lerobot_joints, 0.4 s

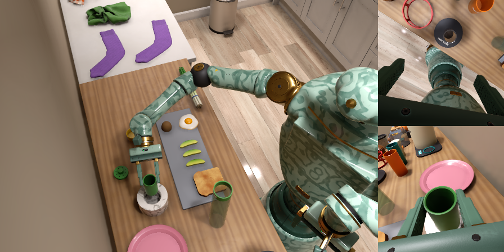R joints 54 69 -58 76 -48 63 -105, 555 -366 146, 46 80 -39, 86 -50 -1, 46. L joints 144 34 -108 110 161 -105 102, 391 132 364, 0 0 -100, 0 -100 0, 110. Torso joints 320. Base. Camera 799 119 1196, -39 -44 -81, -76 65 1
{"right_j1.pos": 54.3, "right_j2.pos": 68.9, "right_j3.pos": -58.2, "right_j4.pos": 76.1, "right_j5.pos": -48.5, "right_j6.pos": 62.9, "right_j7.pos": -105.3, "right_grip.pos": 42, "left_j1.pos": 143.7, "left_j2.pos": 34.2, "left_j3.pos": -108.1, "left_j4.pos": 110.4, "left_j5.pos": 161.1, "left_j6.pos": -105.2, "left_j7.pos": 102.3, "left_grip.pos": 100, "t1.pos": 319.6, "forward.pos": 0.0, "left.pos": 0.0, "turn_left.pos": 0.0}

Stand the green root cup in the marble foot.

{"right_j1.pos": 55.6, "right_j2.pos": 66.5, "right_j3.pos": -58.7, "right_j4.pos": 75.9, "right_j5.pos": -50.1, "right_j6.pos": 61.1, "right_j7.pos": -102.6, "right_grip.pos": 37, "left_j1.pos": 143.7, "left_j2.pos": 34.2, "left_j3.pos": -108.1, "left_j4.pos": 110.4, "left_j5.pos": 161.1, "left_j6.pos": -105.2, "left_j7.pos": 102.3, "left_grip.pos": 100, "t1.pos": 319.6, "forward.pos": 0.0, "left.pos": -0.1, "turn_left.pos": 0.0}
